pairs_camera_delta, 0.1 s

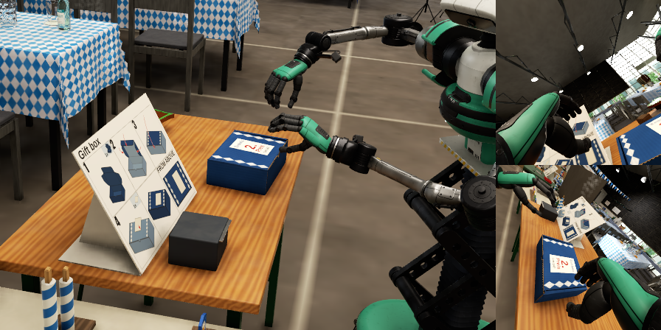R 107 -184 2006, -20 94 29, -74 5 -67, 45, tips 15 16 124, 22 77 126, 4 77 125, -12 77 122, -28 79 109. L 82 -71 1724, -87 23 43, 37 89 26, 50, tips 15 -15 125, 21 -79 126, 4 -80 125, -12 -80 122, -28 -81 110. Base. Camera 811, 8 -91 -40

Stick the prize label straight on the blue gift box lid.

done
